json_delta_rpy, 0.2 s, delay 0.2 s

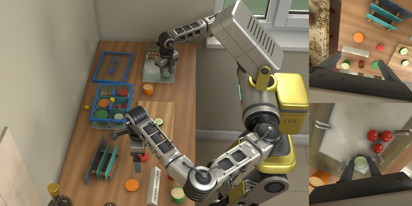R 404 -388 25, 0 0 -100, -73 -69 0, 40. L 469 223 173, 0 0 -100, 0 -100 0, 110. Base. Camera 337 1045 1305, 6 -69 -72, -100 -7 -2

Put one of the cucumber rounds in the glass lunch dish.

{"right": {"position": {"x": 0.1, "y": 0.1, "z": -0.9}, "grip": 0.35}}
